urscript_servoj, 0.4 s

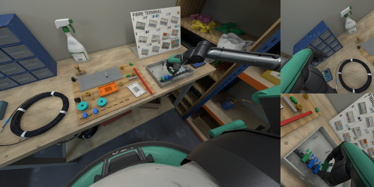R joints 84 88 -94 121 55 -46 27, 460 -347 972, 8 -19 -98, 95 30 2, 10, tips 15 29 124, 15 64 125, 7 45 63, -10 43 56, -22 42 51. L joints 95 86 -42 117 89 -105 37, 361 378 1302, 0 -1 -100, -99 -16 0, 96, tips 15 12 123, 21 -106 124, 4 -106 125, -13 -107 122, -28 -104 102. Torso joints 320. Base. Head -18 52. Camera 94 -23 1365, 54 -19 -82, -30 -95 2
servoj([1.4607, 1.5282, -1.6464, 2.1120, 0.9582, -0.8107, 0.4640]) # right
rq_move(227) # right
set_thumb([0.015, 0.029, 0.124]) # right
set_index([0.015, 0.064, 0.125]) # right
set_middle([0.007, 0.045, 0.063]) # right
set_ring([-0.010, 0.043, 0.056]) # right
set_little([-0.022, 0.042, 0.051]) # right
servoj([1.6504, 1.5066, -0.7355, 2.0384, 1.5541, -1.8307, 0.6394]) # left
rq_move(0) # left
set_thumb([0.015, 0.012, 0.123]) # left
set_index([0.021, -0.106, 0.124]) # left
set_middle([0.004, -0.106, 0.125]) # left
set_ring([-0.013, -0.107, 0.122]) # left
set_little([-0.028, -0.104, 0.102]) # left
set_torso([0.320])
set_base([0.000, 0.000, 0.0000])
set_head([-0.3074, 0.9064])

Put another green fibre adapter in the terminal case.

servoj([1.4122, 1.5152, -1.6666, 2.0691, 0.8193, -0.8190, 0.6338]) # right
rq_move(255) # right
set_thumb([0.016, 0.042, 0.120]) # right
set_index([0.017, 0.051, 0.121]) # right
set_middle([0.007, 0.044, 0.063]) # right
set_little([-0.022, 0.041, 0.051]) # right
servoj([1.6503, 1.5083, -0.7353, 2.0388, 1.5550, -1.8300, 0.6386]) # left
set_base([0.000, 0.000, -0.0004])
